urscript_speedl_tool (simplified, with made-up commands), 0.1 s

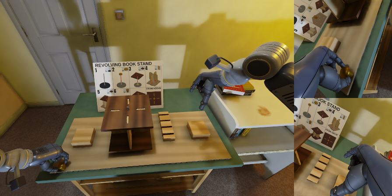R 191 323 390, -26 97 -2, -8 0 100, 61, tips 14 -5 124, 15 98 125, 6 43 74, -10 40 66, -22 39 59. L -362 566 240, 0 100 0, -59 0 -81, 13, tips 15 -27 124, 15 -67 125, 6 -44 68, -10 -40 60, -21 -40 54. Base. Camera 606, 0 64 77, 100 0 0

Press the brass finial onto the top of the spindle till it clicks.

right: speedl(in_tool([0.000, 0.000, 0.000, 0.00, 0.00, 0.00]), a=5)
right: rq_move(93)
right: set_thumb([0.000, 0.000, 0.000])
right: set_index([0.000, 0.000, 0.000])
right: set_middle([0.000, 0.000, 0.000])
right: set_ring([0.000, 0.000, 0.000])
right: set_little([0.000, 0.000, 0.000])
left: speedl(in_tool([0.010, -0.043, -0.117, 0.00, 0.00, 0.00]), a=5)
left: rq_move(255)
left: set_thumb([0.000, 0.000, 0.000])
left: set_index([0.000, 0.000, 0.000])
left: set_middle([0.000, 0.000, 0.000])
left: set_ring([0.000, 0.000, 0.000])
left: set_little([0.002, -0.008, -0.014])
set_base([0.000, 0.000, 0.00])
